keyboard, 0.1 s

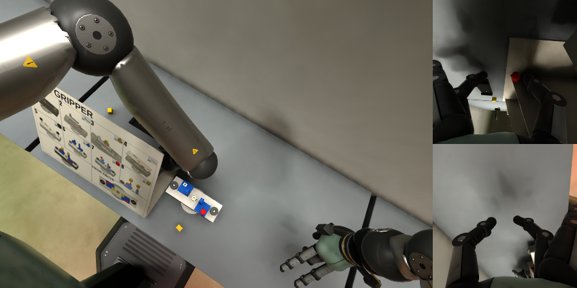R 321 579 -42, -1 100 0, -73 -1 -69, 30, tips 0 -25 145, 23 103 129, 0 23 147, -23 103 129. L -101 709 222, -41 87 27, -53 2 -85, 65, tips 0 43 145, 23 -103 129, 0 -39 146, -23 -102 129. Base. Camera 1582, 11 93 36, 99 -11 0

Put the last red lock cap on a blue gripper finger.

R> x1 L> a1 s2 q1 x19 thumb 0 -2 0 middle 0 4 0
